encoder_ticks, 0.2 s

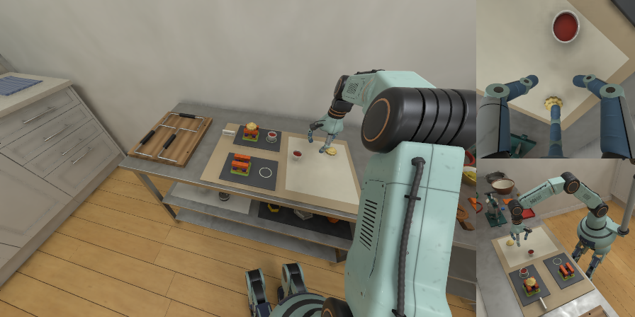R joints 25 31 70 5 69 -8, 524 -240 90, -1 1 -100, 95 -32 -1, 63, tips 0 -40 147, 34 20 147, -34 20 147. Torso joints 153. Base. Camera 60 199 581, 66 -9 -75, -14 -99 0
2331,2405,2843,2107,2835,1959,63,0,-40,147,34,20,147,-34,20,147,153,0,0,2048

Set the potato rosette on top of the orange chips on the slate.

2377,2467,2745,2112,2872,1913,63,0,-40,147,34,20,147,-34,20,147,153,0,0,2048
